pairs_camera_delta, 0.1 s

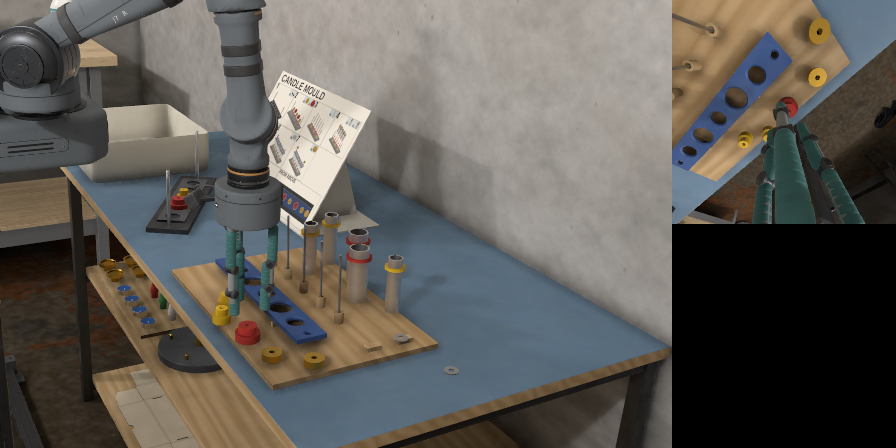R -143 121 1363, -5 93 38, 46 36 -81, 43. Base. Camera 693, 5 -93 -37

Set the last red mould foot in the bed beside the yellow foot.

position x=+4 y=+10 z=-7 rotation rx=-0.4 ry=+0.0 rz=-0.4
